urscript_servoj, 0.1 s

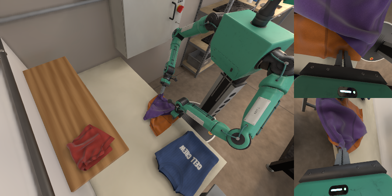R joints 7 52 -56 111 13 -20 -45, 446 -173 821, 57 55 -61, 64 17 75, 3. L joints 50 28 -94 99 48 -73 3, 451 71 794, 5 -3 -100, -97 -26 -4, 6. Torso joints 781. Base. Camera 905 441 1776, -27 -52 -81, -92 40 5
servoj([0.1164, 0.9111, -0.9762, 1.9389, 0.2297, -0.3544, -0.7913]) # right
rq_move(249) # right
servoj([0.8776, 0.4921, -1.6328, 1.7350, 0.8435, -1.2763, 0.0566]) # left
rq_move(241) # left
set_torso([0.781])
set_base([0.000, 0.000, 0.0000])

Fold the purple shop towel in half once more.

rq_move(254) # right
servoj([0.8786, 0.4910, -1.6322, 1.7252, 0.8440, -1.2720, 0.0499]) # left
rq_move(236) # left
